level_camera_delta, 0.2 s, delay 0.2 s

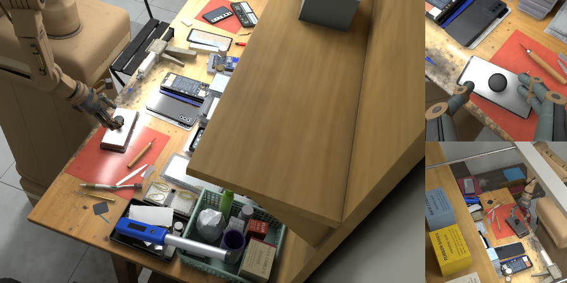R -186 829 715, 60 77 20, 31 0 -95, 58, tips 0 -37 122, 10 36 123, -10 35 123. Camera 904, 9 79 61, 99 -11 0

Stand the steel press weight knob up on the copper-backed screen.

R474448492501500499502t500499500i500501500m500501500
